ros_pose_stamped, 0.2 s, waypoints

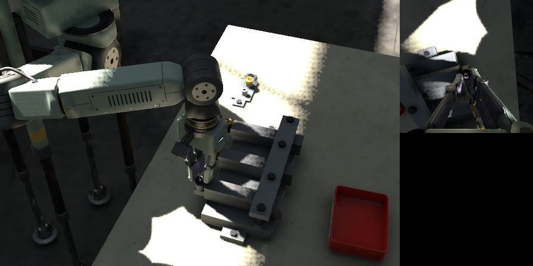R 642 -42 88, 0 0 -100, -99 -16 0, 16. Base. Camera 1134 -553 895, -50 51 -70, 72 70 0
pose: {position: {x: 0.6423, y: -0.0424, z: 0.0882}, orientation: {x: -0.762, y: 0.648, z: 0.000, w: 0.001}}
gripper: {position: 0.0159}
base: {forward: 0.0000, left: 0.0000, turn_left: 0.000}

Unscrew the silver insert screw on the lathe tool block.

pose: {position: {x: 0.6424, y: -0.0424, z: 0.0881}, orientation: {x: -0.763, y: 0.646, z: 0.000, w: 0.001}}
gripper: {position: 0.0000}
base: {forward: -0.0002, left: 0.0000, turn_left: 0.000}
